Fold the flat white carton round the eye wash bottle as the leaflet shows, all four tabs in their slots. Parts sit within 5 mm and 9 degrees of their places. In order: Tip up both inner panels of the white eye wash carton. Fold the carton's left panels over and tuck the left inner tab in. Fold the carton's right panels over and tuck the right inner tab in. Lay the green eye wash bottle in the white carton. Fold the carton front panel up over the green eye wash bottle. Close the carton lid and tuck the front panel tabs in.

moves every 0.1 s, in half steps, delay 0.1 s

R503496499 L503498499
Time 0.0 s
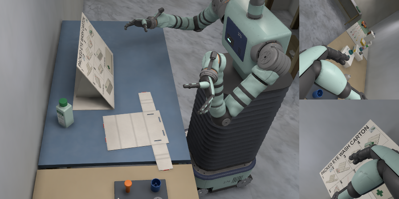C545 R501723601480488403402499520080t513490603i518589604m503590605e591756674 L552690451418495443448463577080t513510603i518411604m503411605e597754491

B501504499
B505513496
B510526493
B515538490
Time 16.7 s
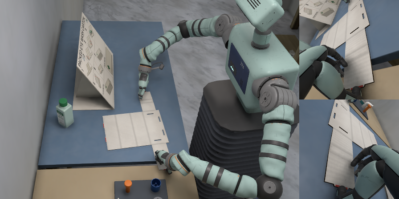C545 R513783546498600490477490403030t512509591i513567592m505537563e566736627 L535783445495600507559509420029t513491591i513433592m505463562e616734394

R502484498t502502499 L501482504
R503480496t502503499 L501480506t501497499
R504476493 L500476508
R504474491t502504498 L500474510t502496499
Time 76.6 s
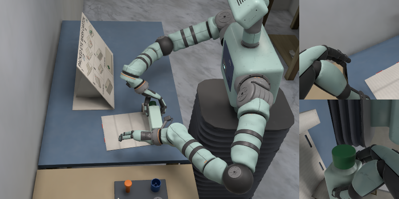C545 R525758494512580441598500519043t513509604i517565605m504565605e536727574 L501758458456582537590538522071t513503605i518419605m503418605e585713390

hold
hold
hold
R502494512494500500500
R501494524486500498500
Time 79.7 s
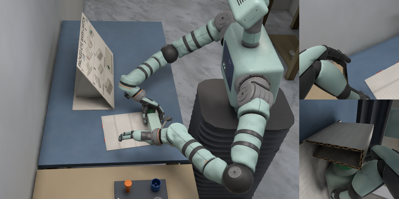C545 R525776499516569429598500522051t513505604i517569605m503569606e543740577 L501758458456582537590538522071t513503605i518419605m503418605e585713390

Rt500497500 L502496502
Ri500503500
R502494504t500501500
R500484510
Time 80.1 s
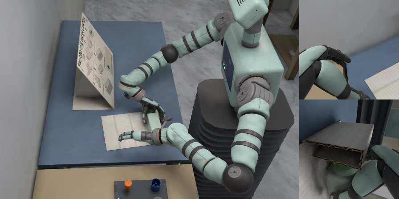C545 R525776499516569429598500522061t513502604i517575605m503576606e543740577 L501758458456582537590538522071t513503605i518419605m503418605e585713390

R498470518
R497454530
R495440538
R493432540
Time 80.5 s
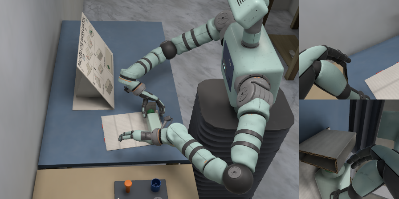C545 R524767505515569429598500521060t513503604i517575605m503576606e541736584 L501758458456582537590538522071t513503605i518419605m503418605e585713390

R493436540
R497460526
hold
hold
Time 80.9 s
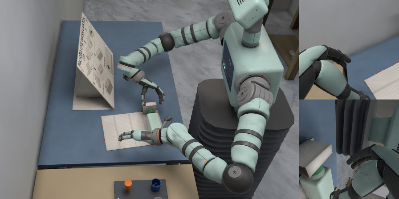C545 R523758510515569429598500521060t513503604i517575605m503576606e539732590 L501758458456582537590538522071t513503605i518419605m503418605e585713390

hold
B499500505
R502496502 B495501519
B489502537
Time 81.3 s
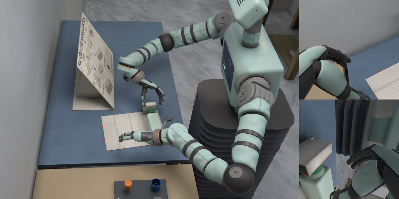C545 R524759508518569430597500524060t513503604i517575605m503576606e538732587 L503758455456582535589538524071t513503605i518419605m503418605e589713388

B485502549
B485502552
B487503546
B491502532
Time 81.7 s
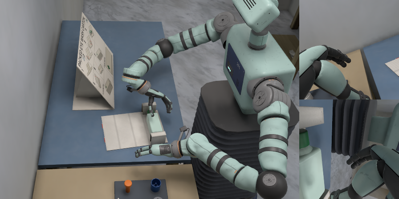C545 R533758494526569433593500537060t513503604i517575605m503576606e536732577 L519758439451582529585538536071t513503605i518419605m503418605e609713385

B496501514
hold
hold
hold
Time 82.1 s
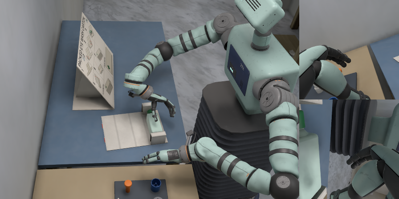C545 R535758490529569434592500540060t513503604i517575605m503576606e535732571 L523758435450582527584538539071t513503605i518419605m503418605e619713384

hold
hold
hold
hold
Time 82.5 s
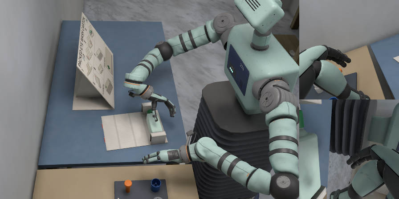C545 R535758490529569434592500540060t513503604i517575605m503576606e535732571 L524758435450582527584538539071t513503605i518419605m503418605e619713384

hold
Lt506497501i500497499m500499500
Lt530479499i501486495m500490500
Lt547456487i502475489m500475496
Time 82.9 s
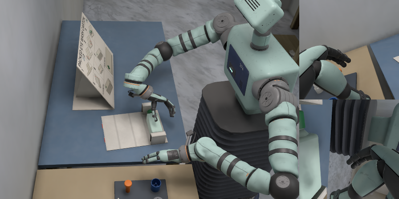C545 R535758490529569434592500540060t513503604i517575605m503576606e535732571 L523758435450582527584538539070t521499606i518415604m503416605e619713384

Lt543436471i503470483m500465489
Lt513429460i504474481m500464482
Lt490445465i503484486m500480488
Lt485471482i501494494m500490492
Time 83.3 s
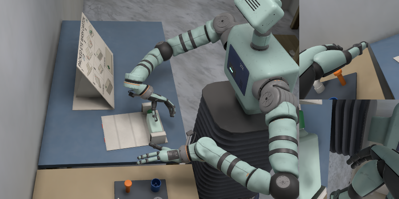C545 R535758490529569434592500540060t513503604i517575605m503576606e535732571 L524758435450582527584538539038t565433574i522385587m503379593e619713384

Lt490491496i499503503
Lt496506506i494523518m500519512
Lt492518511i492550524m500563512
Lt483530510i494567517m501585484
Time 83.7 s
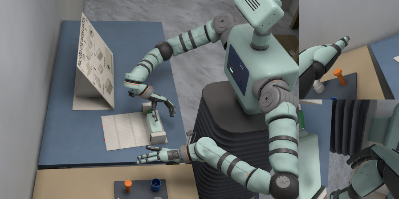C545 R535758490529569434592500540060t513503604i517575605m503576606e535732571 L524758435450582527584538539017t550418567i519392594m503384596e619713384

Lt473538500i497558506m502567464
Lt475533494m502532464
Lt482522494i500512498m501507483
Lt492509497m500502494
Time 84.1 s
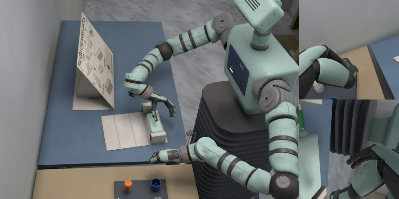C545 R535758490529569434592500540060t513503604i517575605m503576606e535732571 L524758435450582527584538539000t524456571i514456606m505463569e619713384

Lt497503499i500501500m500501495
Ri500501500m500498499 Lt498502499i501504499m500500496
Rt500497500i499505500m500487496 Li500503499
Rt500492500i497510500m501468481 Li500503499
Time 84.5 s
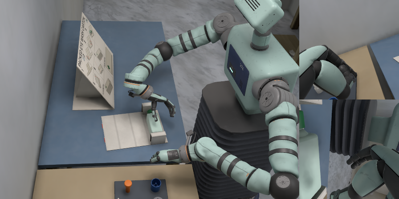C545 R535758490529569434592500540060t513502604i517577606m503573604e535732571 L524758435450582527584538539000t518463568i514459605m505464563e619713384

Rt500488499i496511499m502465467
Rt500490499i496508498m502474465
Rt500494499
Ri499502499
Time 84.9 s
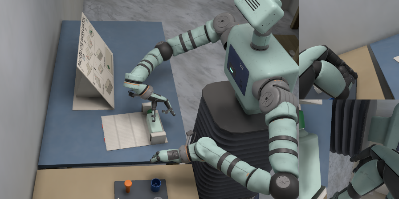C545 R535758490529569434592500540059t513490603i513586605m505537569e535732571 L524758435450582527584538539000t517463568i515461604m505463563e619713384

Rm500499495
Ri500499500m500500496
R495496505503510497500t500505501i500494499
R484494507506524491500t500509499i500488491
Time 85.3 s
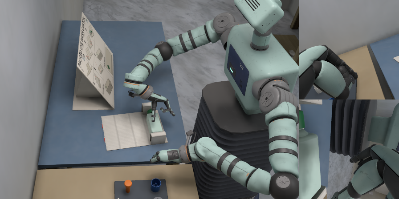C545 R535758490529569434592500539058t513490603i513584605m505536563e535732571 L524758435450582527584538539000t517463568i515461604m505463563e619713384

R480492508507532489500t500512495
R477492509507534487500t500513489i500490487
R475492509507536487500t500512487i500492492
R477492509507536487500t500510490i500496495
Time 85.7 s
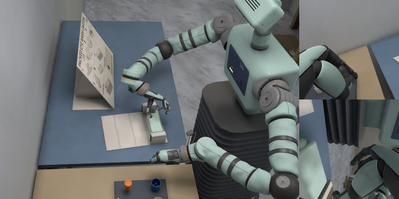C545 R529757491519571432598489516036t513505598i513570594m505536563e536733575 L524758435450582527584538539000t517463568i515461604m505463563e619713384

R477492509507534487500t500504495i501497498
R477492509507534487500t500503499
R476492507507534487500t500501500i500496500
R476494507509534488500t500504500i500494500m500500498
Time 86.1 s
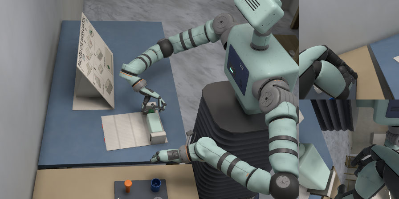C545 R523756493506574433596478485026t513512591i513566591m505536563e538735582 L524758435450582527584538539000t517463568i515461604m505463563e619713384

R476492507509536488500t500501499i500499500m500500499
R476492507507536487500i500502501m499500500
R476494505507534487500m500500501
R476494505507534489500t501500500i500502500
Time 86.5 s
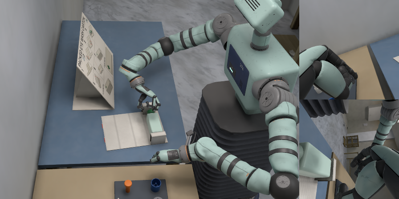C545 R517755494497578438586471459025t513513590i513565592m505536562e539736587 L524758435450582527584538539000t517463568i515461604m505463563e619713384

R476494505507536489500
R477494503507534487500
R475496501507534487500
R475498501509536488500
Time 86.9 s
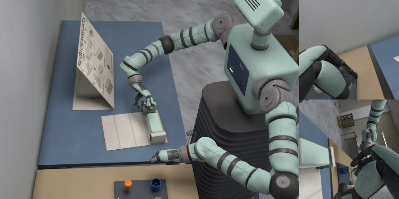C545 R512755494490582444572467439025t514513590i513566591m505536562e540736589 L524758435450582527584538539000t517463568i515461604m505463563e619713384

R476498499509534488500
R476498497507534489500
R474500496507536489500 L501496515500498502500
R476500497507534487500 L499492533499494506500
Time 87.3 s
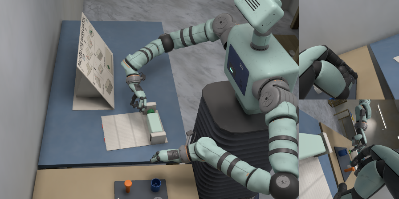C545 R505756494483587454546466418025t514513590i513566591m505536562e539734592 L523758436449582527583539539000t517463568i515461604m505463563e618714384

R476500497507534487500 L492492545496492507500
R474502496509536488500 L487492548496492509500
R475502494509536488500 L485492550498494510500
R477500495507534489500 L486492552498494508500
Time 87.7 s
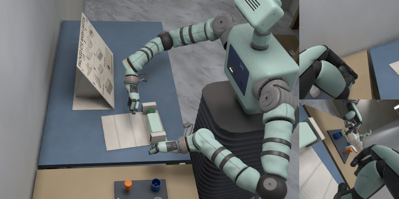C545 R498757493481592465519468407025t514513590i513566591m505536562e537731591 L520757446443579522578545543000t517463568i515461604m505463563e611724389

R477500495507534489500 L492492556496492507500
R475500494509534488500 L497492559496492509500
R475502494509536488500 L503494560498492510500
R477502495507536487500 L507494559498492510500
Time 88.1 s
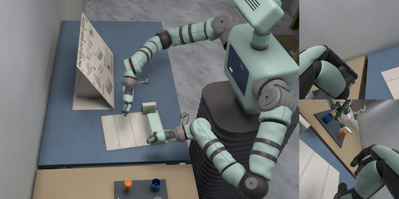C545 R493758492482595474495473404025t514513590i513566591m505536562e536728590 L519756456437576517573550546000t517463568i515461604m505463563e604732395

R475502494507534487500 L513494560496492507500
R475504492509534488500 L519496560496492507500
R475504492509536488500 L525498555498494510500
R477506493509536488500 L528498549498494510500
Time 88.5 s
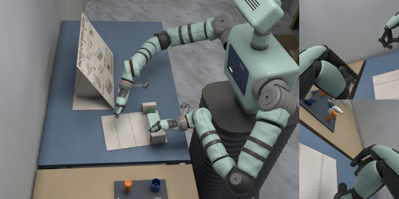C545 R487760490487598486463482409025t514513590i513566591m505536562e533725583 L522755471431572511566556550000t517463568i515461604m505463563e597745409

R477506493508534490500 L533498546498492508500
R479508493507534489500 L536500543496492507500
R481512494507536487500 L527502543496492509500
R483518494509536488500 L516502549498492510500
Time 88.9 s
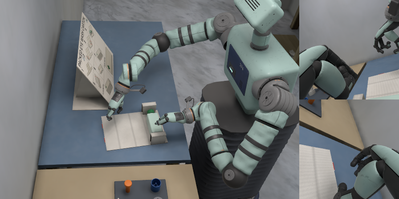C545 R482762489493600493442490419025t514513590i513566591m505536562e532724578 L528755479427568506561560552000t517463568i515461604m505463563e598753417

R487520495508534490500 L510502549498494510500
R491520494509534488500 L506506546496494509500
R491522494509536488500 L504510538496492507500
R493522494509536488500 L504516530498494508500
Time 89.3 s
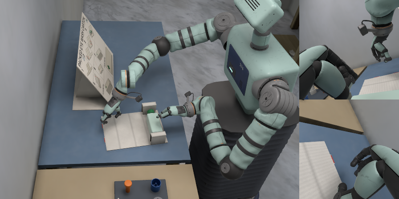C545 R479768488504600501420504440025t514513590i513566591m505536562e531724567 L530757490422563499552566554000t517463568i515461604m505463563e600763434

R495524495508534490500 L499520522499496506500
R495524495508534490500 L497522516
R499516496506526491500 L498516510
R502504498 L501506504
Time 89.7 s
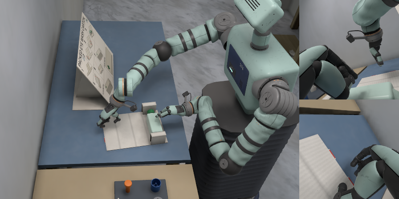C545 R478773487513599505409514462025t514513590i513566591m505536562e533723557 L529762493420561497550568554000t517463568i515461604m505463563e600764438

hold
R502496502
hold
R498508500 L502504500
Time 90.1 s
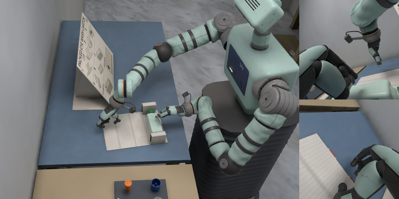C545 R478774487513599505408514462025t514513590i513566591m505536562e533723557 L529762494421561497550568554000t517463568i515461604m505463563e600764438

R494526499 L502518500
R492532498 L502524500
R494530499 L502522500
R498522502 L502516500
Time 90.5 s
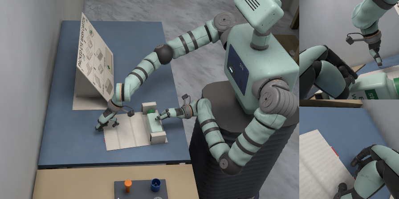C545 R476780486513599505409514462025t514513590i513566591m505536562e534725554 L529767494420561497550568554000t517463568i515461604m505463563e601764438

R500514502 L502512500e491494496
R502510500 L502510502
R502508500 L500510500
Rt499500500 L500510500i500501500
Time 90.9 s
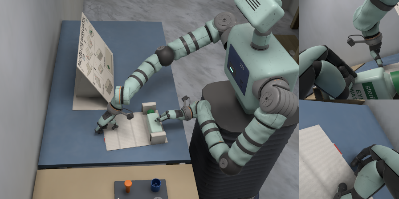C545 R475783486513599505408514462025t514513590i513565590m505536562e535725552 L529769494420560497549568554000t517463568i514458605m505463563e600763437

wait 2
Ri500500502 Li501504499
hold
Li501506498
R506504501i499501502
R510502502 Li500507498
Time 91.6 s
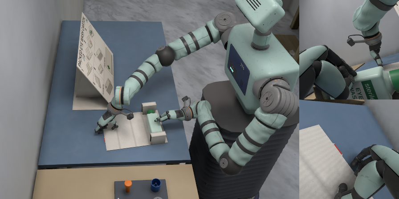C545 R475783486512599505408513462024t513514590i513565591m505536562e535725553 L529769494420560497549568554000t517463568i514455606m505463563e600764437

R513502505 Li500506498
R513504505
R510504502i500500502 Li501508497
R508502502
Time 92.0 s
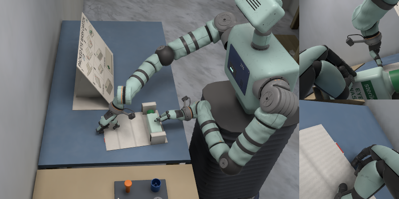C545 R477783487512599505408513462026t513514590i513568591m505536562e535726555 L529769494420560497549568554000t517463568i514455606m505463563e600763437

hold
R506502501i500496501 Li501509497
R504500501 Li502510497
R504498501i500495500 Li502511496
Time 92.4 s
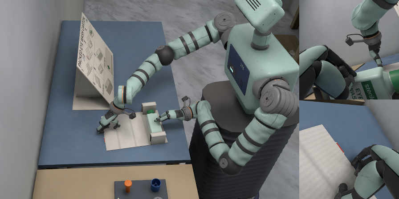C545 R477782487512599505408513462026t513514590i513569592m505536562e535726555 L529769494420560497549568554000t517463568i514455606m505463563e600764437

R504496501i500494500
R504492501501500496500i501494499 Li502512495
R505486503i501494499e494488501 Li501511496
R505480503i501493498 Li501512496
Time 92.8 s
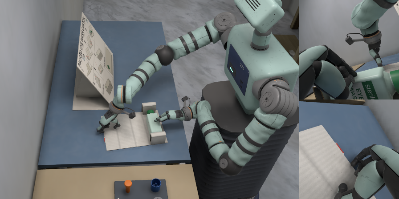C545 R478781487514599505408515462026t513513590i513568593m505536562e535726555 L529769494420560497549568554000t517463568i515457606m505463563e600764437

R506476501501500496500 Li501513495
R508472500501500494500i501492498 Li502513495
R510466500503500495500
R512462503
